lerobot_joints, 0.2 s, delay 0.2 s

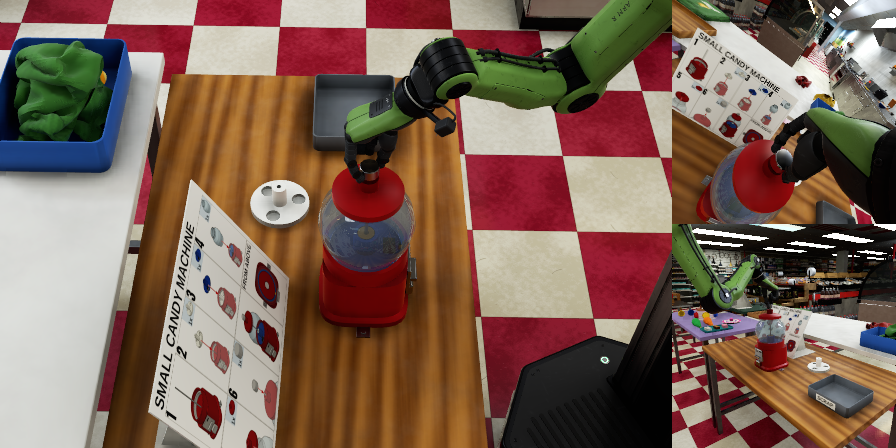R joints 12 17 113 -92 30, 514 -282 325, 0 0 -100, 88 -47 0, 6, tips -1 32 125, 31 60 125, 7 45 69, -10 41 62. Torso joints 897. Base. Camera 993 611 1406, -27 -58 -77, -91 42 1
{"j1.pos": 11.6, "j2.pos": 17.5, "j3.pos": 112.7, "j4.pos": -91.9, "j5.pos": 29.5, "grip.pos": 6, "thumb_x.pos": -0.7, "thumb_y.pos": 31.7, "thumb_z.pos": 124.8, "index_x.pos": 31.2, "index_y.pos": 60.4, "index_z.pos": 125.4, "middle_x.pos": 6.8, "middle_y.pos": 44.7, "middle_z.pos": 69.3, "ring_x.pos": -10.2, "ring_y.pos": 41.4, "ring_z.pos": 61.7, "t1.pos": 896.7, "forward.pos": 0.0, "left.pos": 0.0, "turn_left.pos": 0.0}

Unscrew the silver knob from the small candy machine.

{"j1.pos": 11.6, "j2.pos": 17.5, "j3.pos": 112.6, "j4.pos": -91.8, "j5.pos": 29.5, "grip.pos": 21, "thumb_x.pos": 10.3, "thumb_y.pos": 21.8, "thumb_z.pos": 124.3, "index_x.pos": 20.2, "index_y.pos": 71.3, "index_z.pos": 125.0, "middle_x.pos": 6.8, "middle_y.pos": 44.8, "middle_z.pos": 68.6, "ring_x.pos": -10.2, "ring_y.pos": 41.4, "ring_z.pos": 61.3, "t1.pos": 896.7, "forward.pos": 0.1, "left.pos": 0.0, "turn_left.pos": 0.0}
